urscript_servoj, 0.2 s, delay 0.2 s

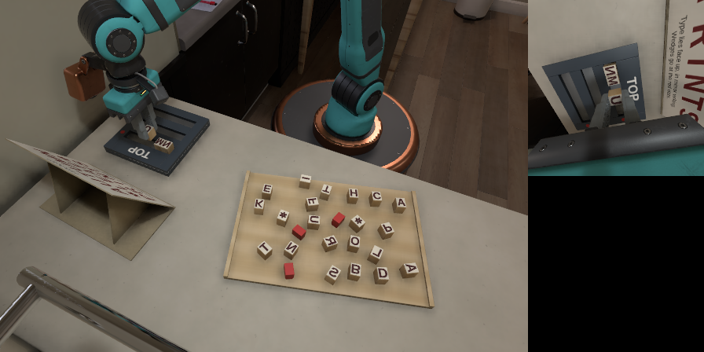R joints 46 13 96 0 71 60, 560 -511 848, 0 0 -100, 96 -27 0, 21. Camera 1045 -190 1363, -61 -8 -79, -15 99 2
servoj([0.7961, 0.2278, 1.6720, -0.0008, 1.2422, 1.0475])
rq_move(207)

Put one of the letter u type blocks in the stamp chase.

servoj([0.7969, 0.2327, 1.6853, -0.0008, 1.2242, 1.0464])
rq_move(255)
